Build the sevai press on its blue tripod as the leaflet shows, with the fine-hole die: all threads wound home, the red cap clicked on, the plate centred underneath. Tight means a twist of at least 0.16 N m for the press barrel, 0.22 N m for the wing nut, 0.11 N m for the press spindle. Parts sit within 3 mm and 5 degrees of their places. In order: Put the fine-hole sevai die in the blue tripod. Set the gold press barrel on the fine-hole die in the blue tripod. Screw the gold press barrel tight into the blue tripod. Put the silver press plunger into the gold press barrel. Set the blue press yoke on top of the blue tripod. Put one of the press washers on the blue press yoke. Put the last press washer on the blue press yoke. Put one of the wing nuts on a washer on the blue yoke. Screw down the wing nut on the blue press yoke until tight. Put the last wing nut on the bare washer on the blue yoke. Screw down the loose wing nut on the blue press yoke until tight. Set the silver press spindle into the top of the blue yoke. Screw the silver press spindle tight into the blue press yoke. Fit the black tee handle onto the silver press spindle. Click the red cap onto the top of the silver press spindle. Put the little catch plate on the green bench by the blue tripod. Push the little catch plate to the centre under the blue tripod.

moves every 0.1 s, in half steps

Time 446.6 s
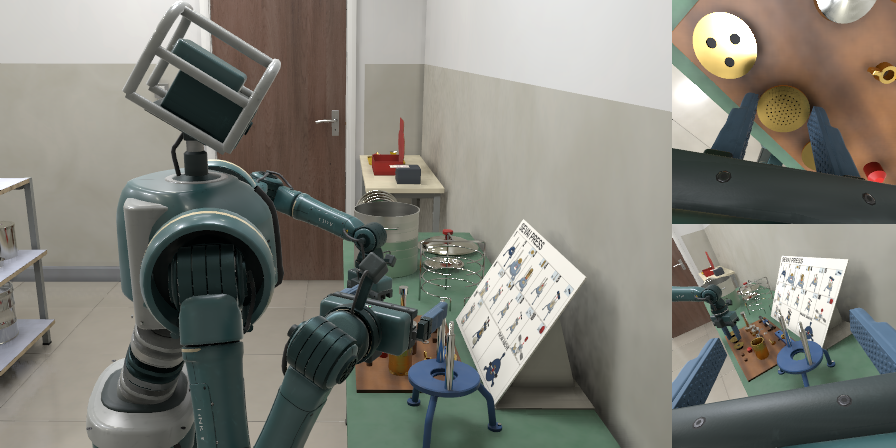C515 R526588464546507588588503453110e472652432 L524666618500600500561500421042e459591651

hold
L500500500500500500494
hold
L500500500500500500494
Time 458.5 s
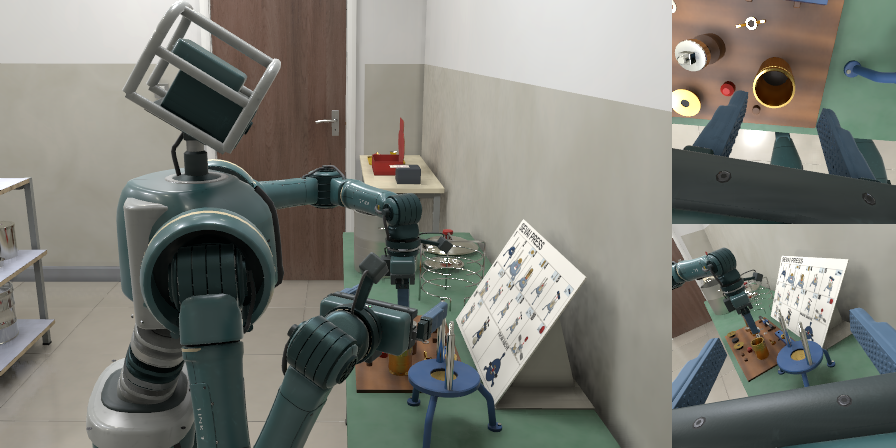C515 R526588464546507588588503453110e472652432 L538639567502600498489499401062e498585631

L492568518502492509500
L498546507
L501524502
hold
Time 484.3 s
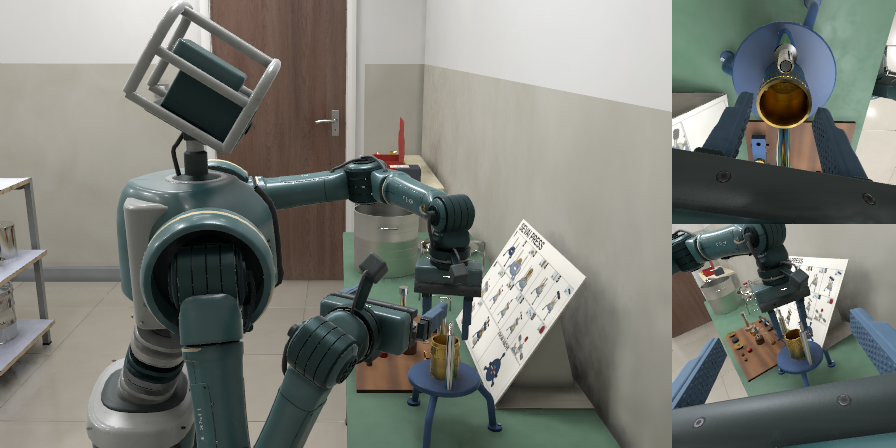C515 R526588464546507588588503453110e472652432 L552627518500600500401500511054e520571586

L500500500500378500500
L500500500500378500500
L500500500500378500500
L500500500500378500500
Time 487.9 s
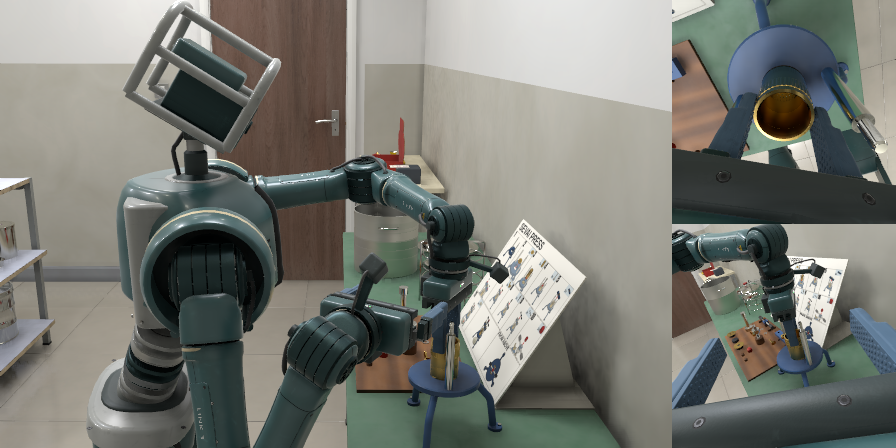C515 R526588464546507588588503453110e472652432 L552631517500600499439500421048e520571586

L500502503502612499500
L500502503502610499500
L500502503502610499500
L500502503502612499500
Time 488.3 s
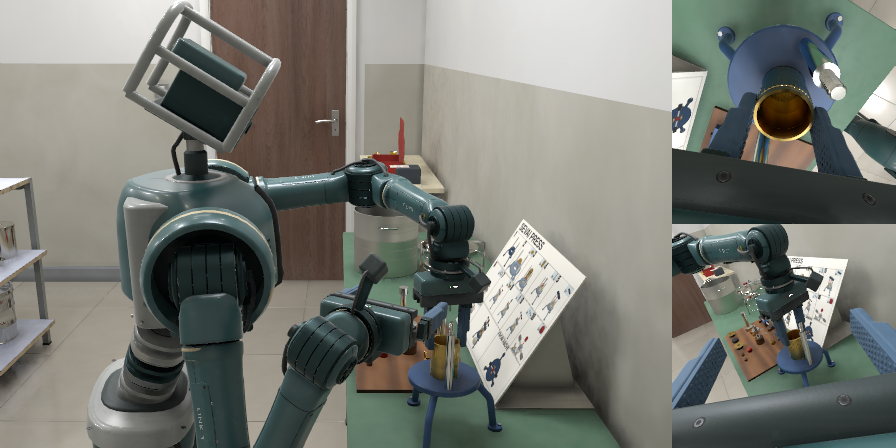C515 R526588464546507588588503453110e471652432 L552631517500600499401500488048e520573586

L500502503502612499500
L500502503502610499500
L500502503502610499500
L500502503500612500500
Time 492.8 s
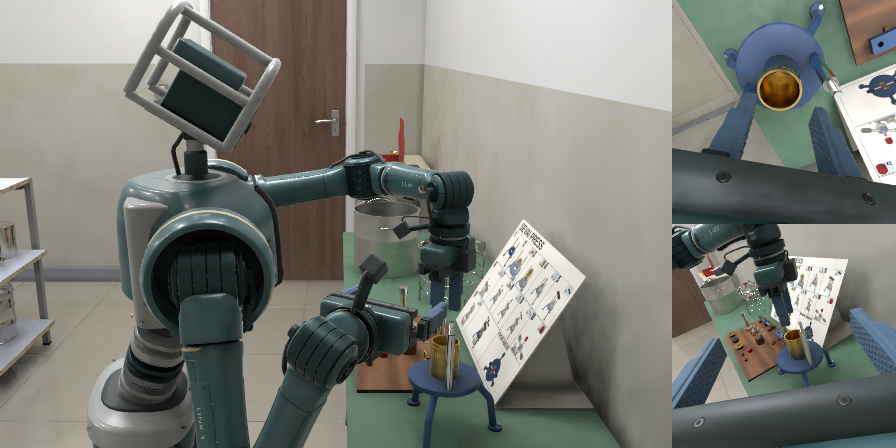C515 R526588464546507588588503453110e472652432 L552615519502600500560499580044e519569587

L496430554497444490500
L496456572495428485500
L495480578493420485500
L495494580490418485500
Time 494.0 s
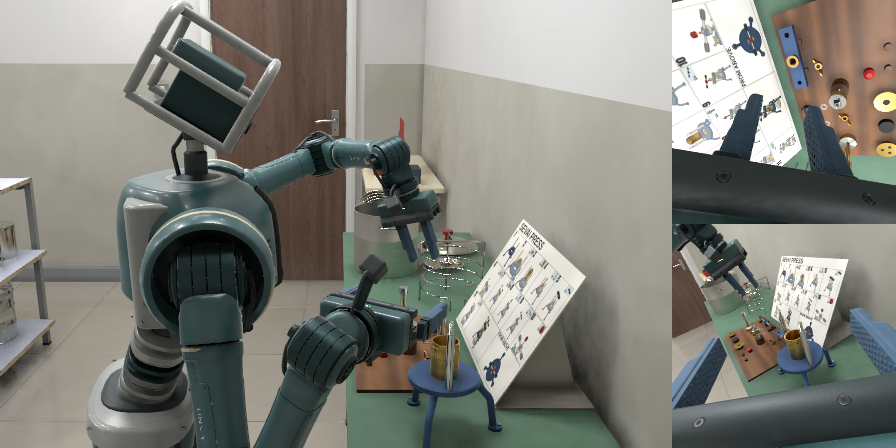C515 R526588464546507588588503453110e472652432 L548608568534594499416531544038e494566632

L492520583471420491500
L491524584471420493500
L491528582471420493500
L492532583469420495500
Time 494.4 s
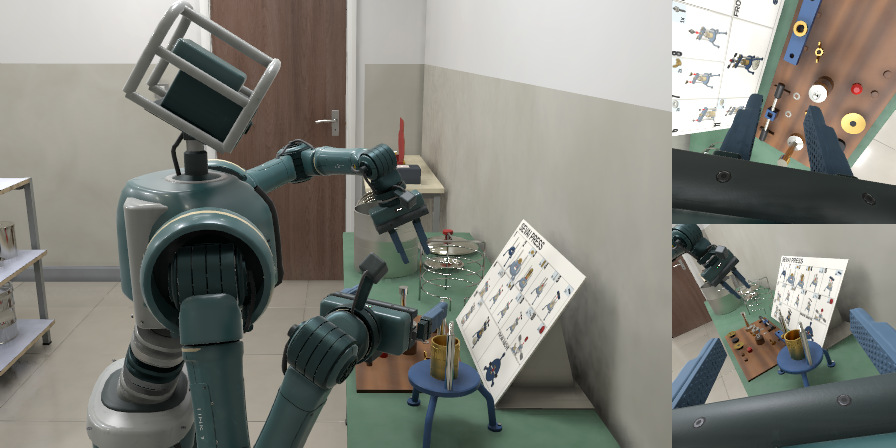C515 R526588464546507588588503453110e472652432 L546613586540592501410539483038e481572643

L491534584469422495500e431524536
L489540583469422495500e432522529
L489544583468422496500e431520524
L489546583469422498500
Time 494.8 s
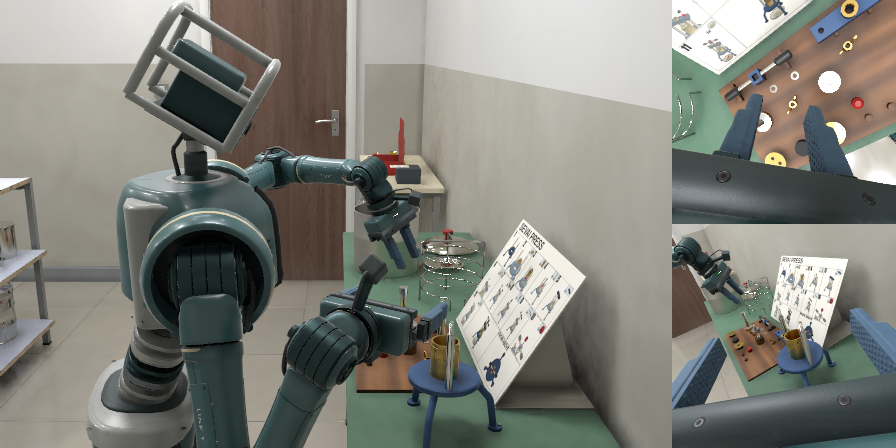C515 R526588464546507588588503453110e472652432 L544622604541591502437530428038e466577650

L491544584469422498500
L489546583468422496500
L489546583468422496500
L491546576471428496500
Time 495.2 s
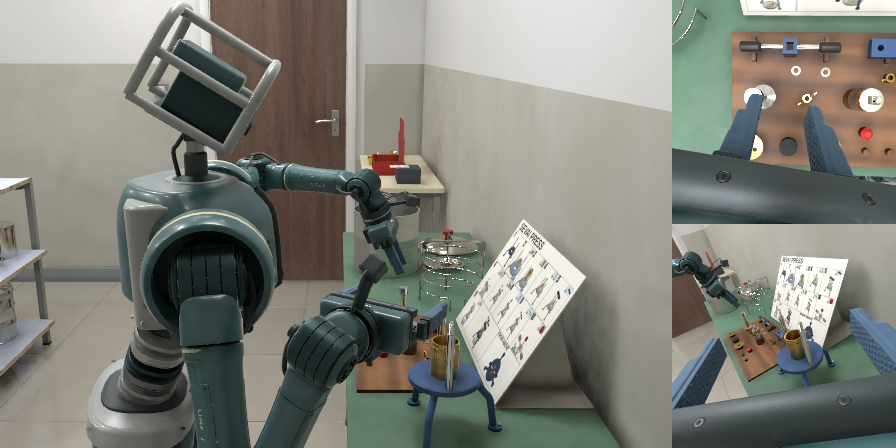C515 R526588464546507588588503453110e472652431 L542631621541591504488511401038e454581653

L495546565476440497500
L500542543485460497500
L504536523493480498500
L505522509499492498500
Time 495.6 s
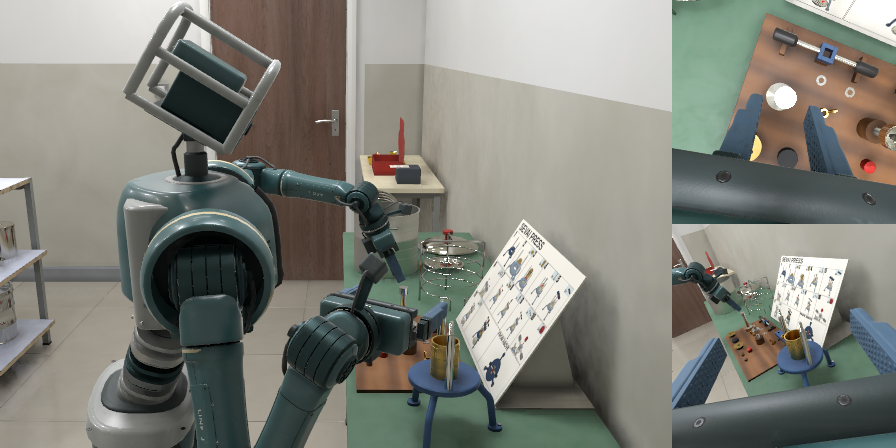C515 R526588464546507588588503453110e472652431 L542640629542591506513500401038e450583653

hold
hold
hold
L506518498
L513536497498502501500
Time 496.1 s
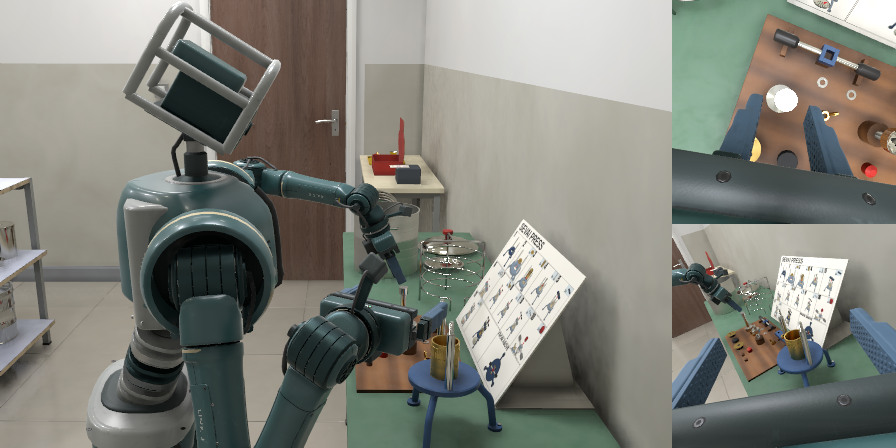C515 R526588464546507588588503453110e472652431 L543641629542591506514501401038e450583653

L517544499
L516536500
L508520501
L503506500
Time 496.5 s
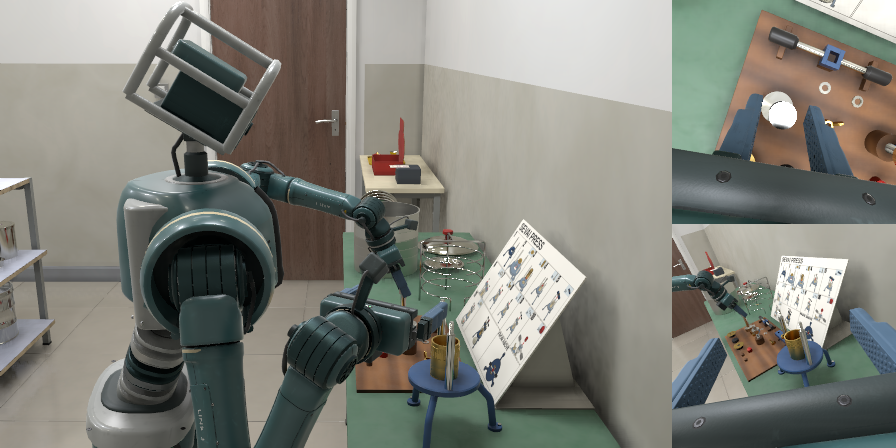C515 R526588464546507588588503453110e472652431 L546648628541591505513500401038e454585653

hold
L500500500500500500462
hold
hold
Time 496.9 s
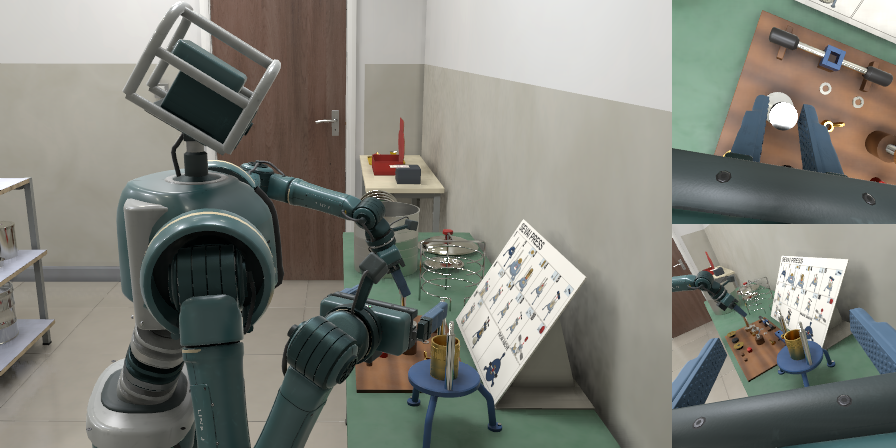C515 R526588464546507588588503453110e472652431 L546648629541591505513500401023e454585653

hold
hold
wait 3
L500478497
L501454489e498486501
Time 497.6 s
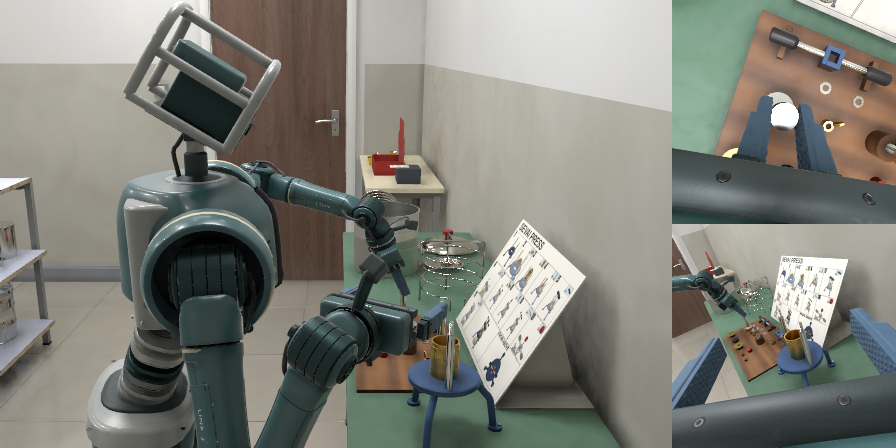C515 R526588464546507588588503453110e472652431 L546647628541591505513500401021e454585653

L503434461500506500500e508480501
L503428429500510500500
L506426408500514500500
L506426400500514500500
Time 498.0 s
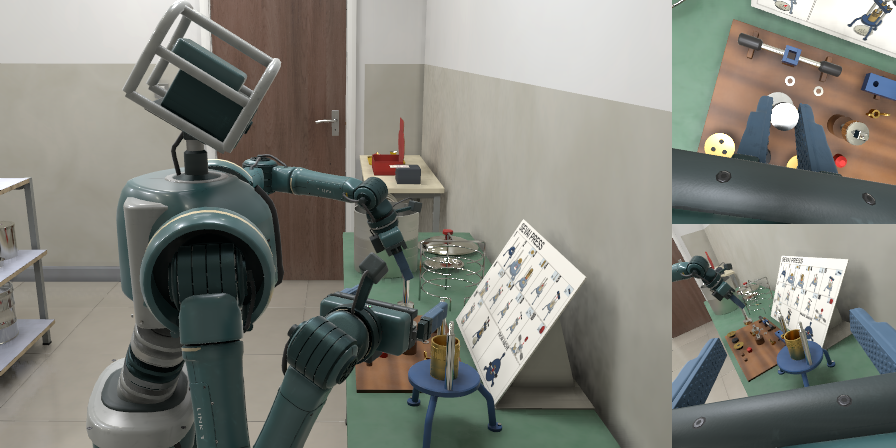C515 R526588464546507588588503453110e471652432 L546633616541591503507500400021e459581652

L507426397500516500500
L505426395500516500500
L507428394498516501500e572468473
L507430394498514501500e575460465
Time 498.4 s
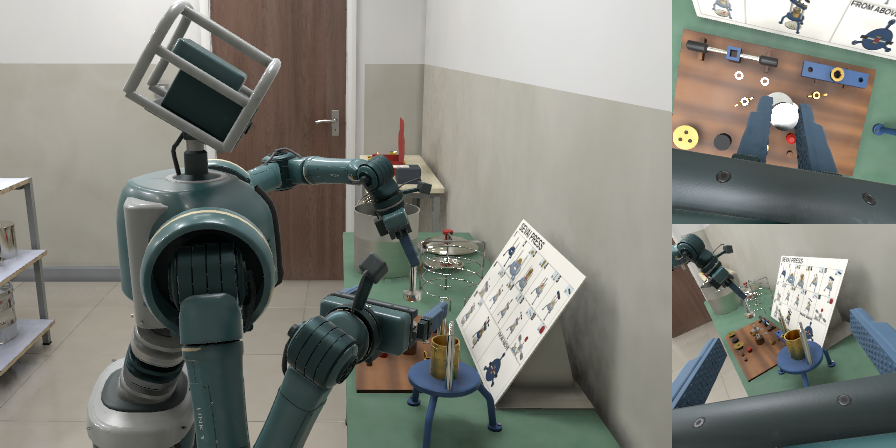C515 R526588464546507588588503453110e472652432 L548618594541591498495500400021e472577648

L507432394500514500500
L504434391500516500500
L506434390499518498500
L506438390499516498500
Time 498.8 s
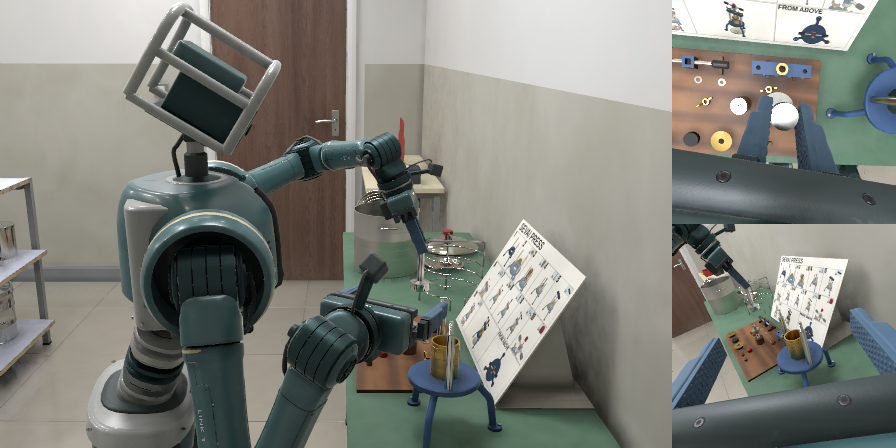C515 R526588464546507588588503453110e472652431 L549603571540591494484500401021e488569638

L506440387500516500500
L508442386500516500500
L506446384499518498500
L506448384497518497500
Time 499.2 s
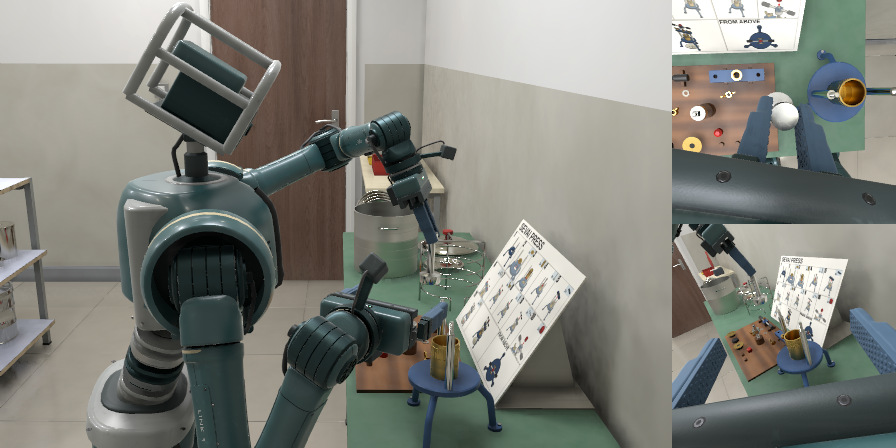C515 R526588464547507588588503453110e472652431 L550592547539591489472500404021e503560621

L506456384500518497500e544460413
L505472385500516497500
L505508401499514498500
L504542425499510498500
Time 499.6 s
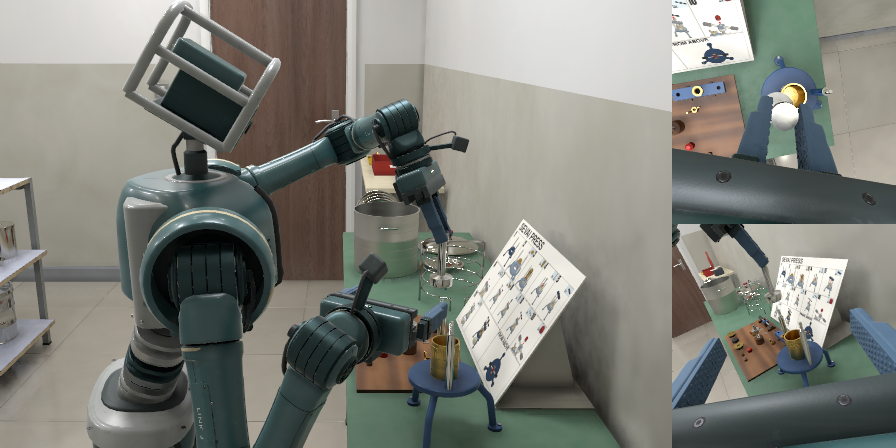C515 R526588464547507588588503453110e471652432 L551587524539591484461501408021e511554603

L503568458499506498500
L502576480499504498500
L500566494
L500546500
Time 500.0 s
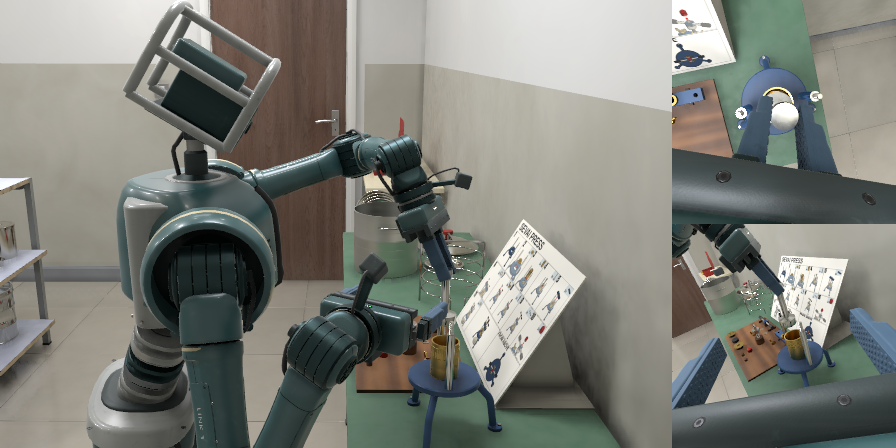C515 R526588464546507588588503453110e472652432 L552601517539590482458500409022e514561600

L498524501
hold
hold
hold
L500502500
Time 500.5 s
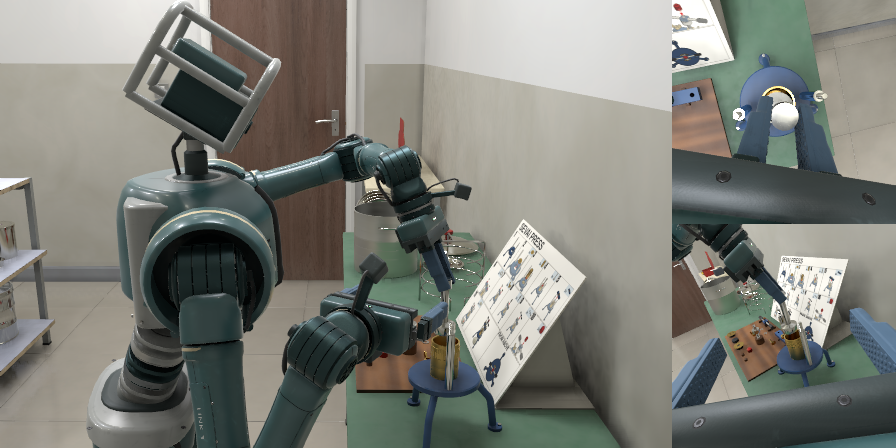C515 R526588464546507588588503453110e472652432 L552604517539591482458500409021e515563600

L502506499
L503510497
L503510497
L502510499
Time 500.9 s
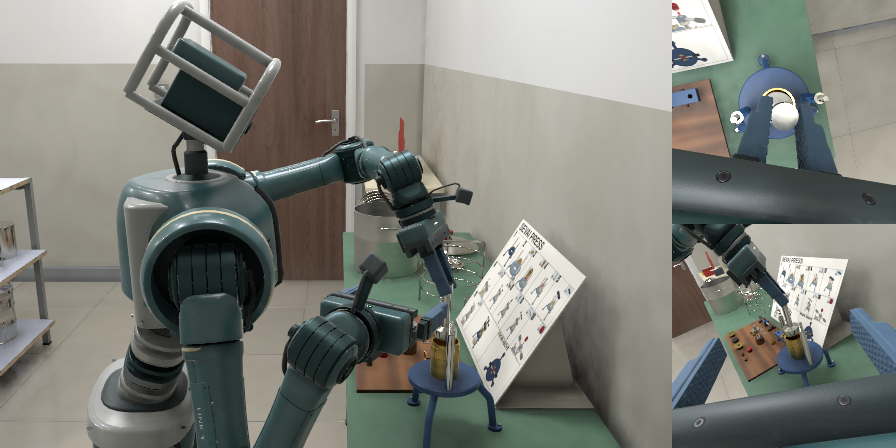C515 R526588464546507588588503453110e472652432 L552606517539591482458500409021e515564600

L502510499
L500510497
L500510497
L500510500
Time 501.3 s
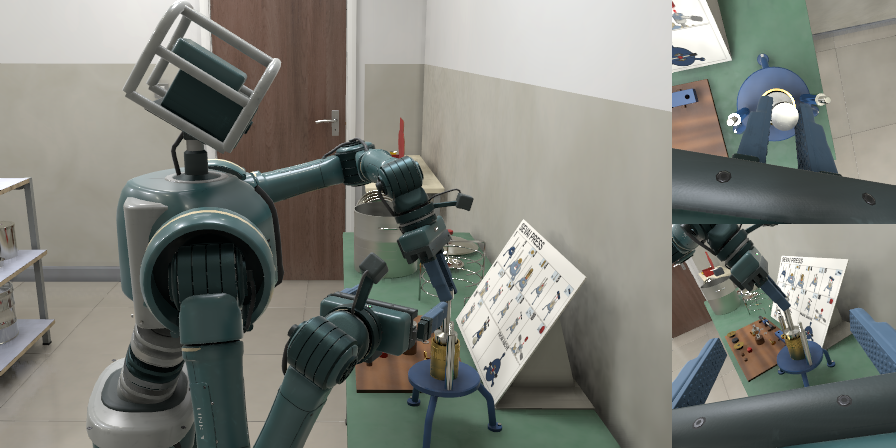C515 R526588464546507588588503453110e472652432 L552609517539591482458500409021e516565600

L498510501
L498506501
L500502500
L500500500
hold
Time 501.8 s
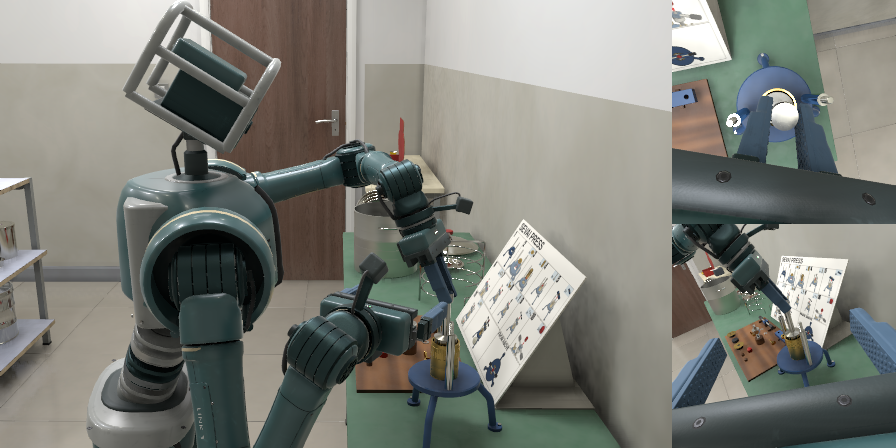C515 R526588464546507588588503453110e472652432 L552610517539591482458500409021e516566600

hold
L499520498
L499542498
L500556500498502501500
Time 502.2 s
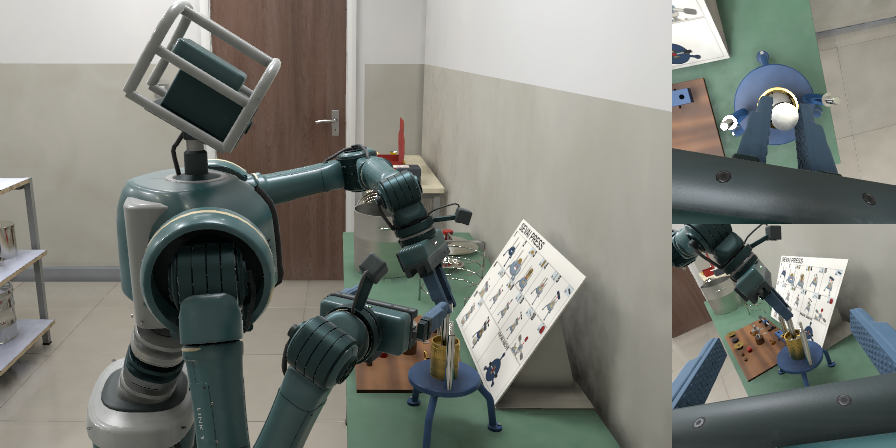C515 R526588464546507588588503453110e472652432 L552616517539590482458500409021e516568600

L500554500
L497548500
L499538498
L499522498
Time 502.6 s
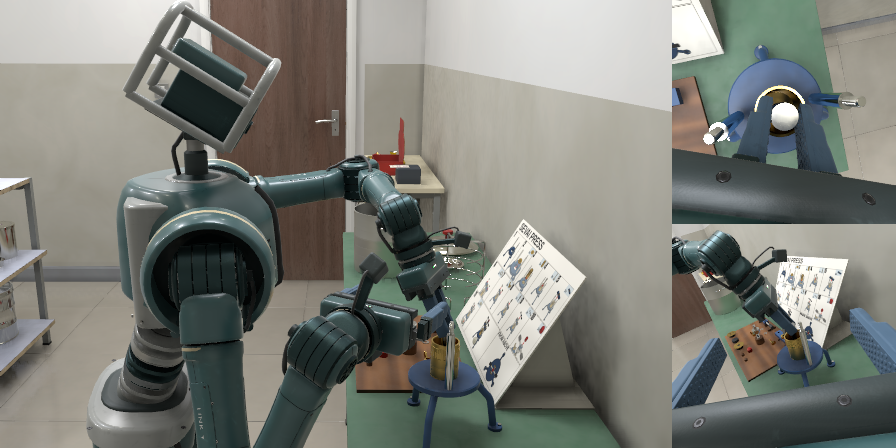C515 R526588464546507588588503453110e472652432 L552625517538591482457500410021e517574601

hold
L497502500
hold
L500500500500500500500
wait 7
L500500500500500500514
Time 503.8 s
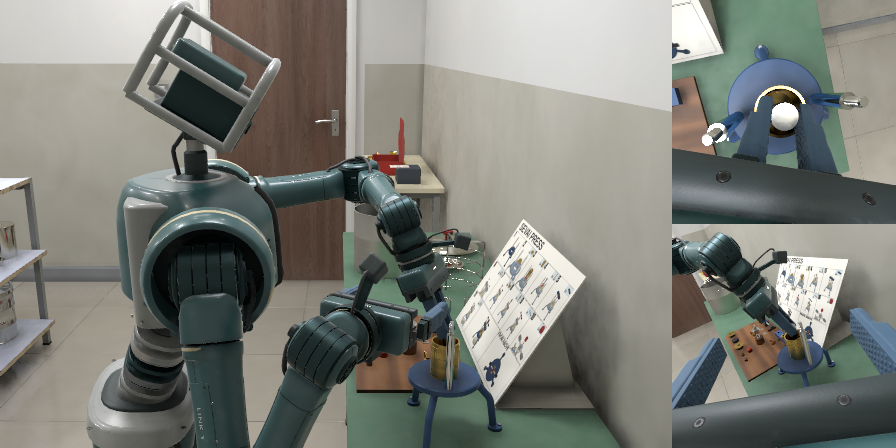C515 R526588464546507588588503453110e472652432 L552625517539590482457500410021e517574601

L500500500500500500511
hold
hold
hold
hold
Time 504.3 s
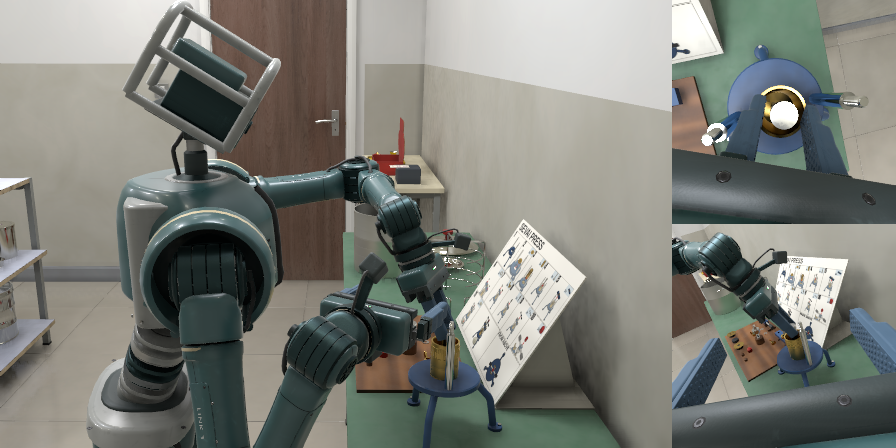C515 R526588464546507588588503453110e472652432 L552625517539590482457500410032e517574601

L500478500
L500454503501502502512
L504432520506510500500
L512426545513520497500
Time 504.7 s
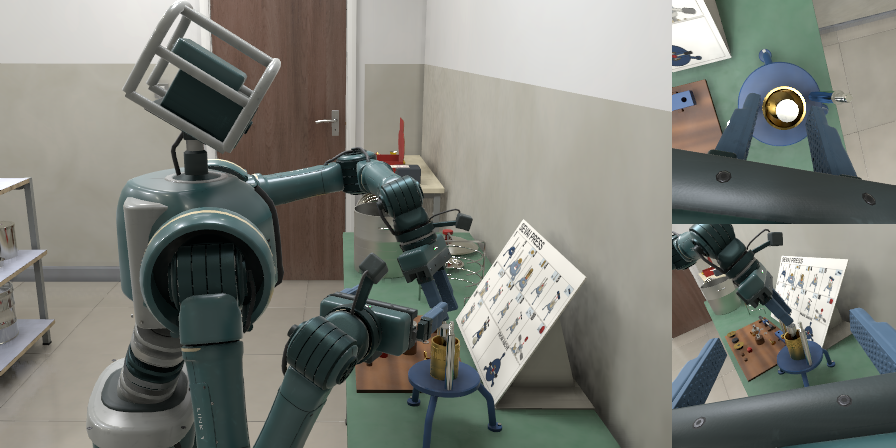C515 R526588464546507588588503453110e472652432 L553615519538591482453503412044e516570602

L521436580520536493500
L526456604528550492500
L529484617527558495500
L526508617523560502500
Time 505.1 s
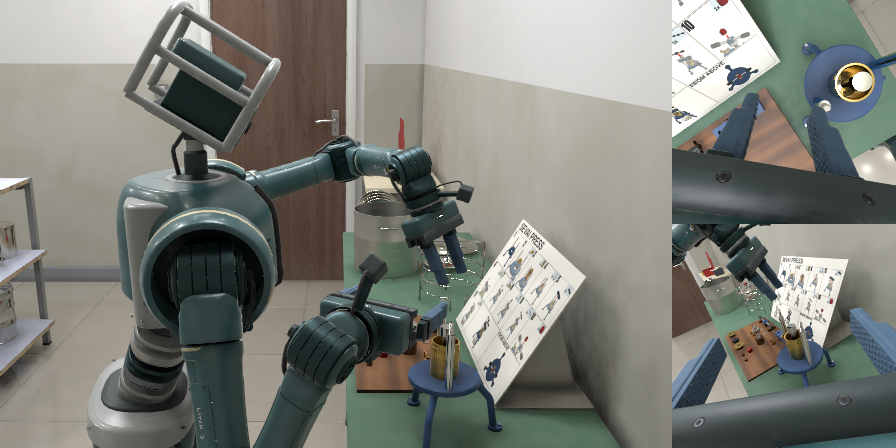C515 R526588464546507588588503453110e472652432 L558608541536592485425519436044e509566615

L522536612513562510500
L520556604505562515500
L517574594494558518500
L513584583487552519500
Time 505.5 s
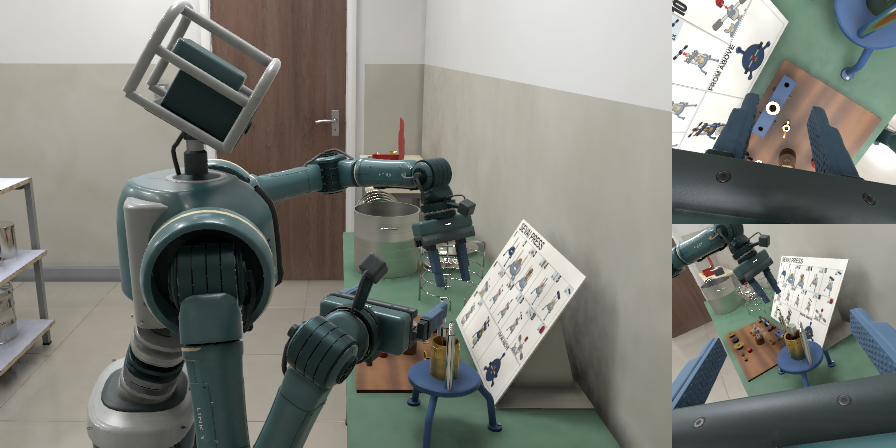C515 R526588464546507588588503453110e472652432 L562620562517595474404510473044e501575628

L510592567487544516500
L509596553489536512500
L506594537491528508500
L504590526492518506500
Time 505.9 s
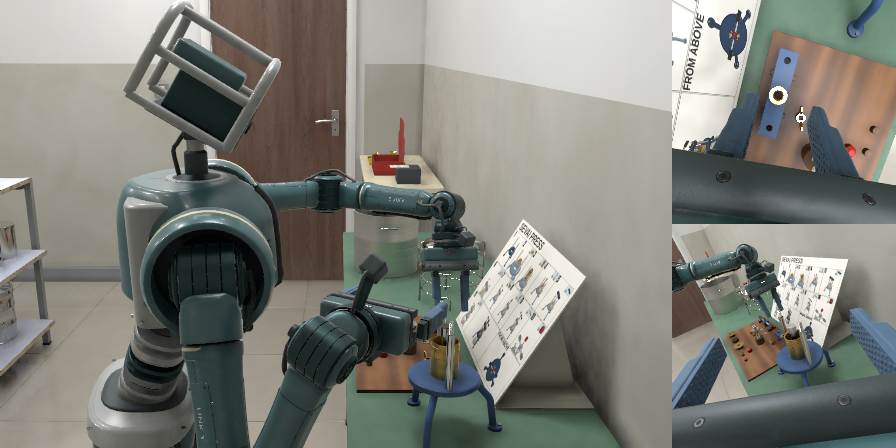C515 R526588464546507588588503453110e472652432 L564640573501593464400500497044e498587631

L500586513495510504500
L501582504498506501500e503528492
L500566500
L500546500
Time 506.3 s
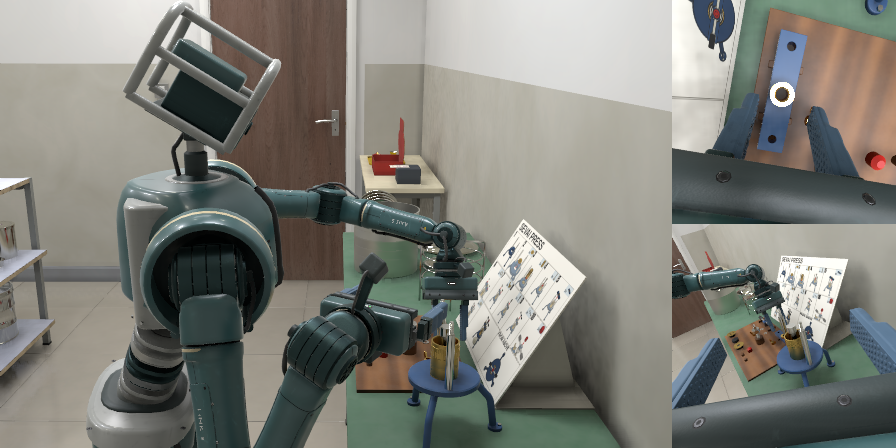C515 R526588464546507588588503453110e472652432 L564655574499593462400499501044e499594629

L499522498
L500508500
hold
hold
L503514495
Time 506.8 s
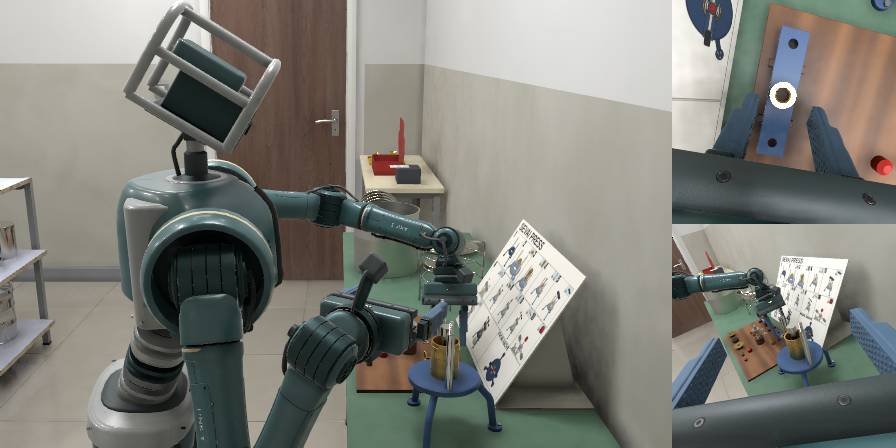C515 R526588464546507588588503453110e472652432 L564657574499593462400499501044e499595629

L504526489500500497500
L502534487
L501532489
L501530489
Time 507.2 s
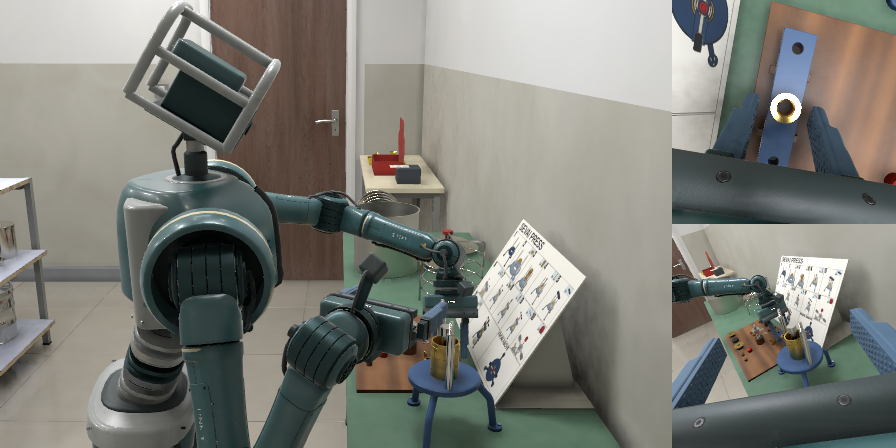C515 R526588464546507588588503453110e472652432 L565664571500593462400500501044e499598627

L501522489
L499514496
hold
hold
